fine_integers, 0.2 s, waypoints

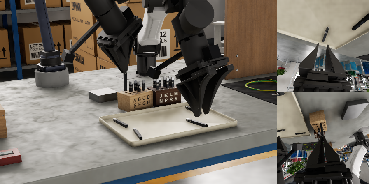R 360 44 103, -8 56 -82, -99 -12 1, 5. L 570 111 38, 44 6 -90, -14 99 0, 25. Camera 1297 -476 330, -83 50 -26, 52 85 -3
36044,4424,10279,-20072,17815,6357,486,56993,11066,3831,-1845,26774,487,2484

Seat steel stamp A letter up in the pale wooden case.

36071,4413,10207,-20068,17808,6354,0,56999,11060,3834,-1850,26772,484,2484
